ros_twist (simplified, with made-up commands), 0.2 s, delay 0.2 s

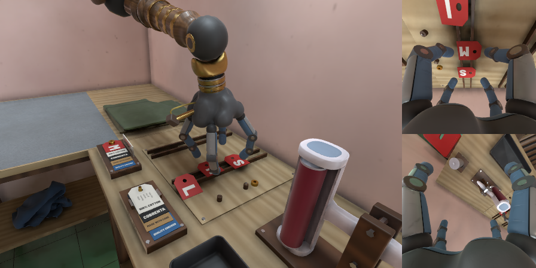R 645 -424 317, 0 0 -100, 0 100 0, 195, tips 0 -110 179, 109 0 179, 0 109 179, -109 0 179. L 602 22 52, 19 1 -98, -74 65 -13, 101, tips 0 60 179, 60 0 179, 0 -60 179, -60 0 179. Camera 304 -397 365, 44 77 -45, 87 -48 3

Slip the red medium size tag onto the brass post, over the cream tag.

right_twist: {linear: {x: 0.000, y: 0.000, z: 0.000}, angular: {x: 0.00, y: 0.00, z: 0.00}}
right_gripper: {position: 0.195}
right_thumb: {thumb_x: 0.000, thumb_y: 0.000, thumb_z: 0.000}
right_index: {index_x: 0.000, index_y: 0.000, index_z: 0.000}
right_middle: {middle_x: 0.000, middle_y: 0.000, middle_z: 0.000}
right_ring: {ring_x: 0.000, ring_y: 0.000, ring_z: 0.000}
left_twist: {linear: {x: 0.010, y: 0.002, z: 0.000}, angular: {x: 0.00, y: 0.00, z: 0.00}}
left_gripper: {position: 0.102}
left_thumb: {thumb_x: 0.000, thumb_y: 0.000, thumb_z: 0.000}
left_index: {index_x: 0.000, index_y: 0.000, index_z: 0.000}
left_middle: {middle_x: 0.000, middle_y: 0.000, middle_z: 0.000}
left_ring: {ring_x: 0.000, ring_y: 0.000, ring_z: 0.000}
